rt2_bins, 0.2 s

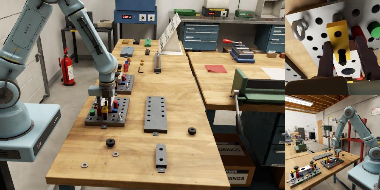R 432 122 67, 0 -1 -100, -100 0 0, 33. Base. Camera 617 -812 600, -4 89 -45, 100 5 2

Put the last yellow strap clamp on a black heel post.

0 129 128 131 128 128 128 118 128 128 128
